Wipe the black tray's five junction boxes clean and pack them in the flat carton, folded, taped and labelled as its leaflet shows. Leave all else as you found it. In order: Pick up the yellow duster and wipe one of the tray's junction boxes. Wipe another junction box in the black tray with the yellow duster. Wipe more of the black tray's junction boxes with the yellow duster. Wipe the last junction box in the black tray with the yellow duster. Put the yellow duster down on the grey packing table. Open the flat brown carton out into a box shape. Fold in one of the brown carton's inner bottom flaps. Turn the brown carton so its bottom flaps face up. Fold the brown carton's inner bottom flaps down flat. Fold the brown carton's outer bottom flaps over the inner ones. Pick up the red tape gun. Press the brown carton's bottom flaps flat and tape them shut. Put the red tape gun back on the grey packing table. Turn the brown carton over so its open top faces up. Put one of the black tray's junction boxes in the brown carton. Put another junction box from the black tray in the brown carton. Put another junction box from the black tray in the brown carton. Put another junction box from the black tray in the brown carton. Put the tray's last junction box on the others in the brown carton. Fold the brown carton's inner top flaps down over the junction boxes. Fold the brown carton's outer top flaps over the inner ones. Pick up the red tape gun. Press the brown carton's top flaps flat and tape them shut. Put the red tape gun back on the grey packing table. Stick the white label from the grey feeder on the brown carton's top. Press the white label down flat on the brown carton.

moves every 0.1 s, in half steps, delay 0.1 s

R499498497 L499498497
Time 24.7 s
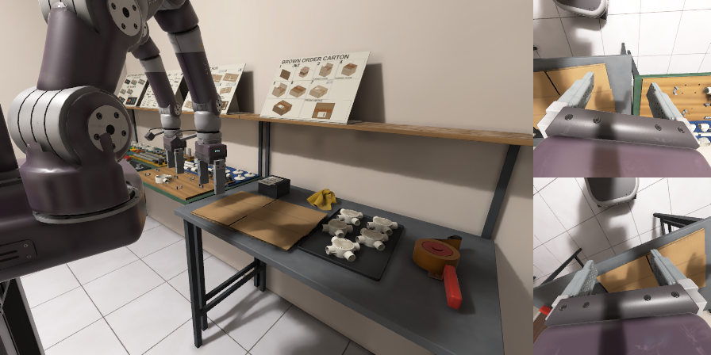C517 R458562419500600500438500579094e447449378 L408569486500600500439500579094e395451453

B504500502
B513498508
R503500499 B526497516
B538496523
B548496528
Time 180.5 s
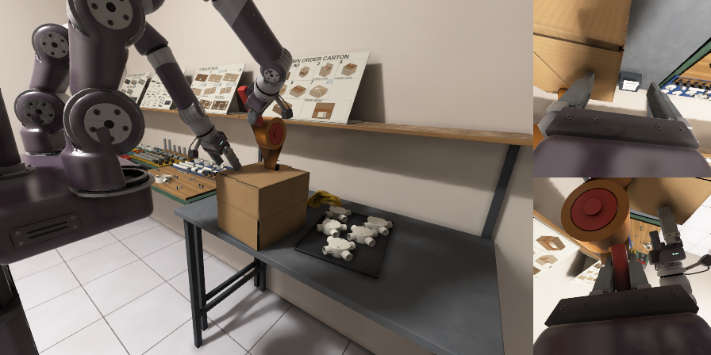C517 R487514453474558577445556438026e458441374 L465558467540582541427501569094e405454430

R536506501499500504500 L536508501 B490515499
R536506501 L536508501 B490515499
R536506501 L535508503 B490514500
R536506501 L535508503 B490514500
R536506501 L536508501 B490514500
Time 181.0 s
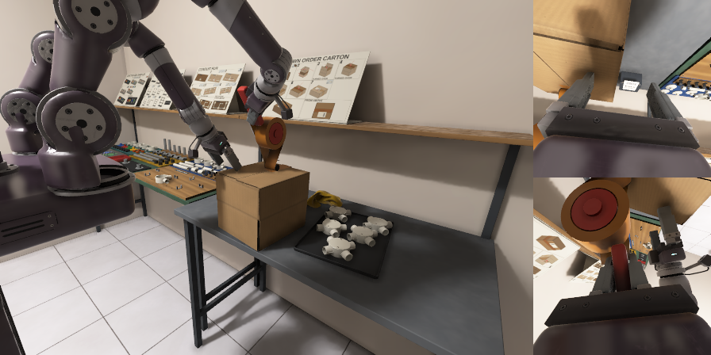C517 R487514453473558577445557439026e455444376 L465558467540582541428501569094e402456431

R536506501 L536508501 B490514500
R536506501 L535508503 B490514500
R536506501 L535508503 B490513500
R534506500 L533508502 B490513500
R534506500 L533508502 B490513500
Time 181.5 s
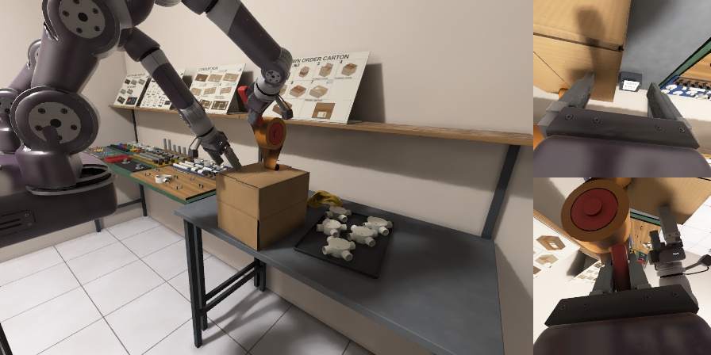C517 R487514453473558577445556439026e452447378 L465558467540582541428501569094e398459431

R532506500 L533508502 B491513500
R530506501 L531508503 B491512500
R530506501 L531508503 B492512500
R530506501 L529508503 B492512500
R530506501 L529508503 B492512500
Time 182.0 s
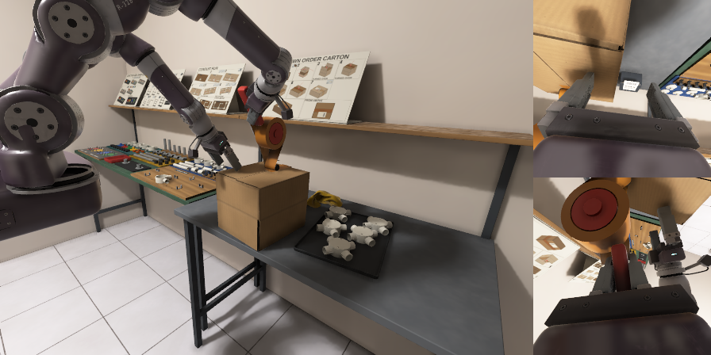C517 R487514453473558577445557439026e449451379 L465558467540582541428501569094e393463431

R527506502 L528508504 B492511500
R525506501 L526508504 B492510500
R525506501 L525508503 B493509500
R523506500 L523508502 B494509500
R522506500 L523508502 B494509500
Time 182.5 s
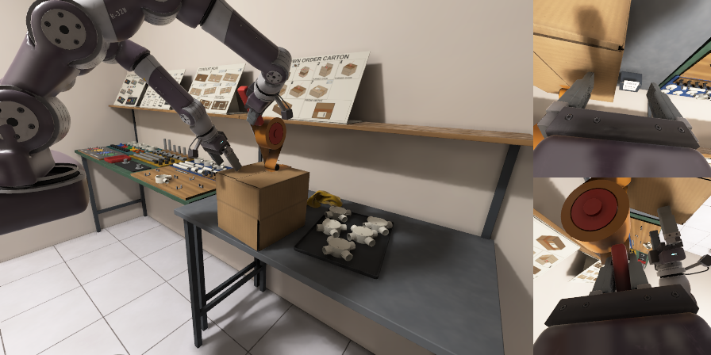C517 R487514453473558577445556439026e446455380 L465558467540582541428501569094e389467431

R519506501 L522508504 B494509500
R519506501 L520508503 B494508500
R517506500 L518508505 B495507500
R515506499 L516508504 B496506500
R515506501 L514508503 B496505500
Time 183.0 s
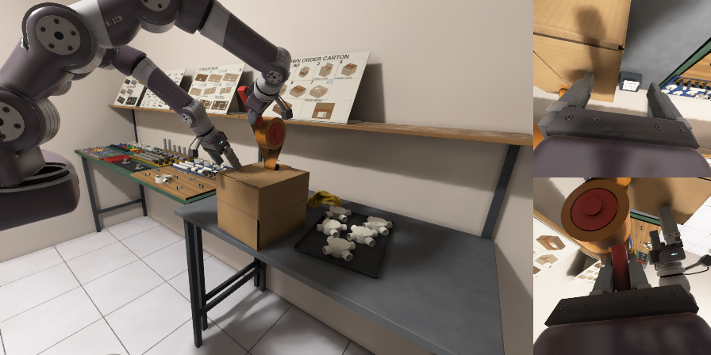C517 R487514454473558577445557439026e444458381 L464558467540582541428501569094e386471431

R513506501 L514508503 B496505500
R511506500 L512508502 B497505500
R508506501 L509508504 B497504500
R506506502 L507508505 B498503500
R504506500 L505508504 B498502500
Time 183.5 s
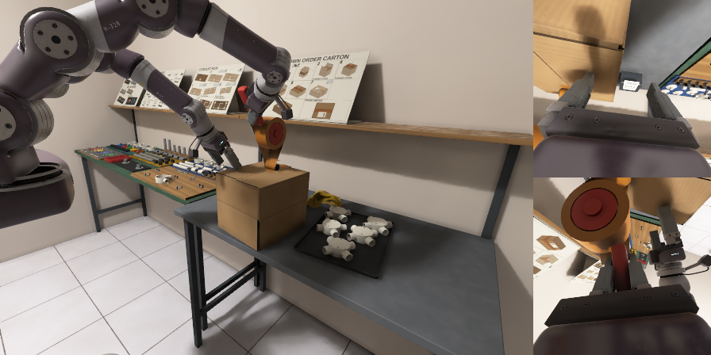C517 R487514454474558577445557439026e443460381 L465558467540582541428501569094e385473431

hold
R502506501 L501508503 B499501500
hold
hold
L499508504
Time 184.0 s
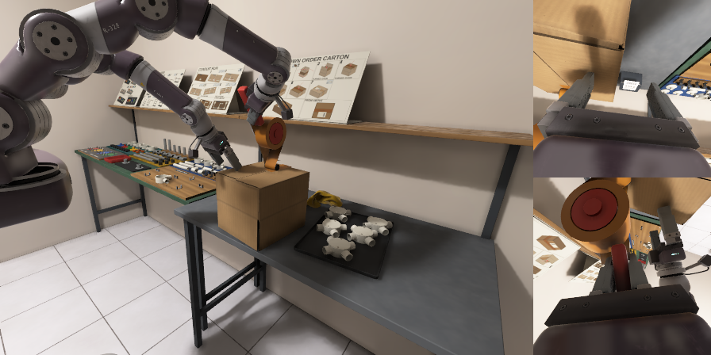C517 R487514454474558577445557439026e443461381 L465558467540582541428501569094e384474431

hold
hold
R499502502500502500500 L499504502500500500500
R497508501502502501500 L499508502
R482512487503502499500
R460516463506500496500
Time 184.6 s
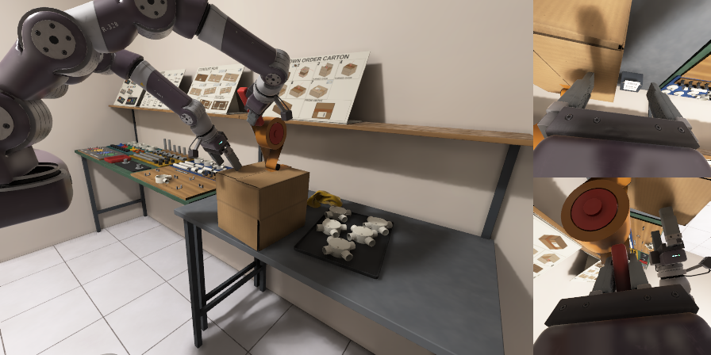C517 R487514454475556579445559441026e443460381 L465558467541582540428502570094e384474432

R439520440509500493500
R425526426511498489500
R418530419511498487500
R416532418512498490500
R418534419512498490500
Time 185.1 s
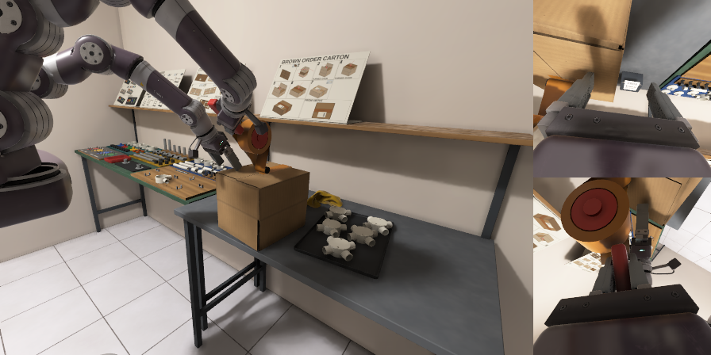C517 R470520436484546587454575452027e431449371 L465558467541582540428502569094e384474431

R419534420513496488500
R424534424511496489500
R430532430510498491500
R436534439510498491500
R442534445510498491500
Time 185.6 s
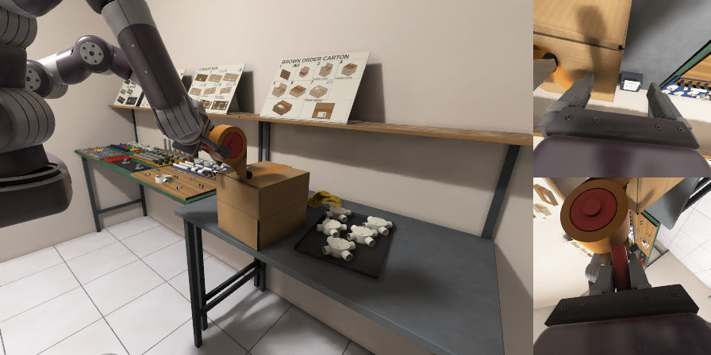C517 R451528415490533594467588466027e425448359 L465558467541582540428502569094e384474431

R454538457513498488500
R464542467517498485500
R467544468520498482500
R467546468522498481500
R472554472523498479500
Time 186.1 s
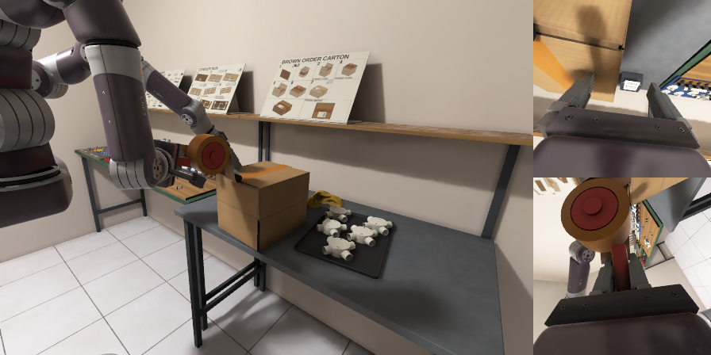C517 R440539404494516599484597484026e432461349 L465558467541582540428502570094e384474432

R478564479525498473500
R484572485525500473500
R486574491525500475500
R491566495521502480500
R496554500517502483500
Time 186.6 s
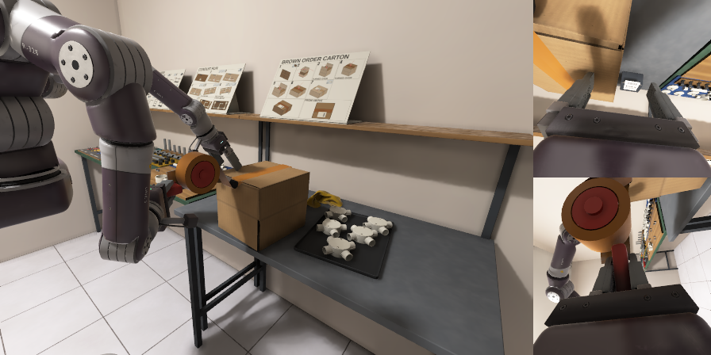C517 R435557399494494600506600507026e443490340 L465558467541582540428502570094e384474432

R497530501511500489500
R497508501
hold
hold
hold
R502498505 L497512501
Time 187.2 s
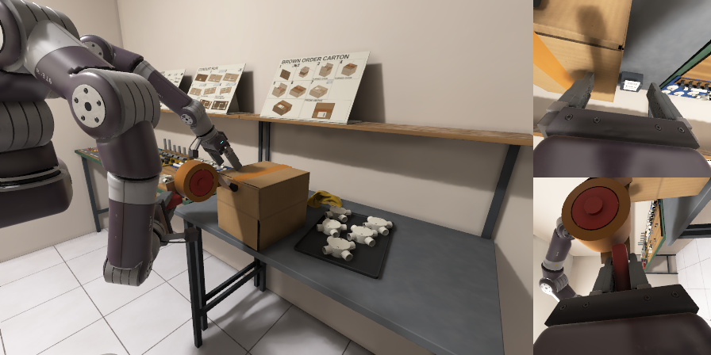C517 R435563399494488599511599512026e445502339 L465558467541582540428502570094e384474432

R505498508 L497516501
R506498511
R508498512
hold
hold
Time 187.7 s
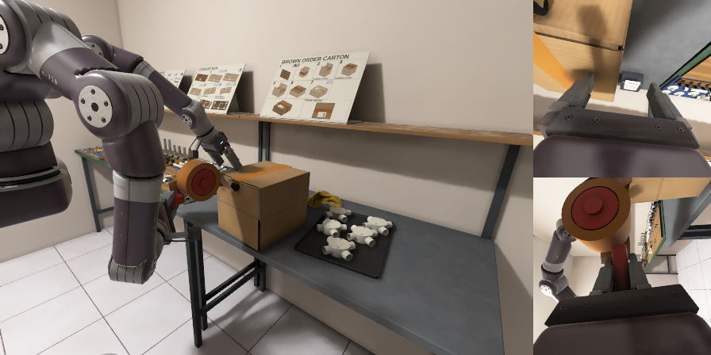C517 R437563401494488599511599512026e446502341 L465559467542581540428503569094e384474432

L494516500
hold
hold
R502508505
R502518505
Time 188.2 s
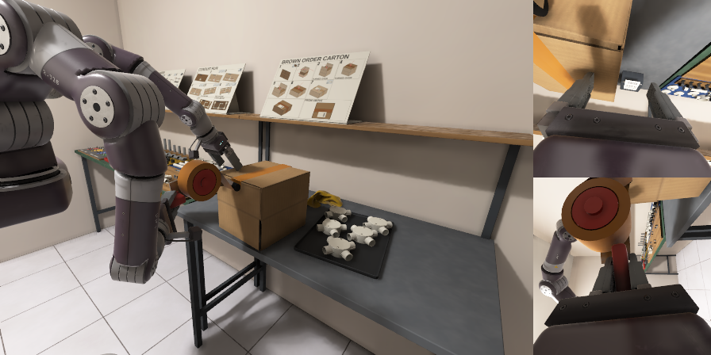C517 R437563401494488599511599512026e446502341 L465559467542581540428503569094e384474432

R504528506
R502532505
R502530505
R500520504
R502492505493500506500
